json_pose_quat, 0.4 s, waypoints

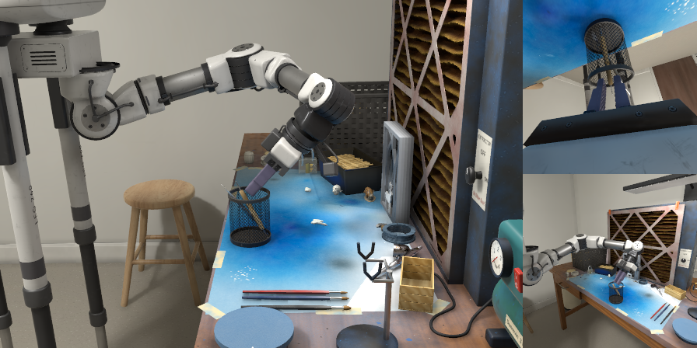R 604 -213 111, -64 13 -75, -20 -98 0, 16. Camera 657 -1242 475, -4 95 -31, 100 3 -3
{"arm": {"position": [0.604, -0.213, 0.111], "rotation": [0.033, -0.932, 0.094, 0.349], "gripper": 0.016}}

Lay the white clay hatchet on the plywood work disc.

{"arm": {"position": [0.645, -0.200, 0.128], "rotation": [0.020, -0.953, 0.153, 0.262], "gripper": 0.037}}
